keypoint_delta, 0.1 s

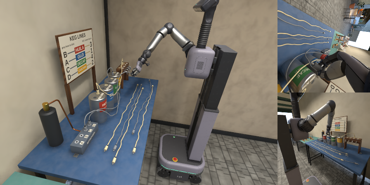R -28 464 1149, -72 69 9, 8 21 -97, 8, tips 11 27 105, 21 48 106, 5 48 105, -9 36 46. Base. Camera 726, 3 48 88, 100 -5 0

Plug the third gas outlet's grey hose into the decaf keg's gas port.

R459485462478466512469460528t503520493i497490496m499493496r500500500 B500500500
